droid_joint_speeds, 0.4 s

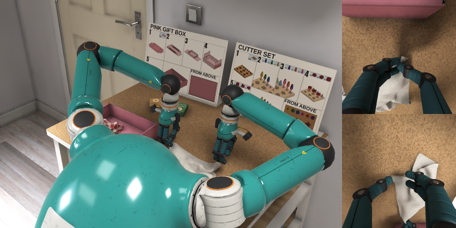R joints 112 49 -61 112 96 -99 -95, 440 -44 78, -1 3 -100, -100 -4 0, 28, tips 0 -23 145, 12 22 146, -12 22 147. L joints 135 77 -98 128 -75 76 75, 411 173 56, -1 0 -100, 100 -1 -1, 0, tips 0 4 142, 12 -6 145, -12 -6 145. Torso joints 345. Base. Camera -496 -550 897, 67 53 -53, 62 -78 0

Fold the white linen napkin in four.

[0.04, -0.19, -0.06, -0.07, -0.04, -0.02, 0.08, 0.78, 0.000, 0.000, 0.000, 0.000, 0.000, 0.000, 0.000, 0.000, 0.000, 0.00, 0.00, 0.00, 0.00, 0.00, 0.00, 0.00, 1.00, 0.000, 0.000, 0.000, 0.000, 0.000, 0.000, 0.000, 0.000, 0.000, 0.000, 0.000, 0.000, 0.000]
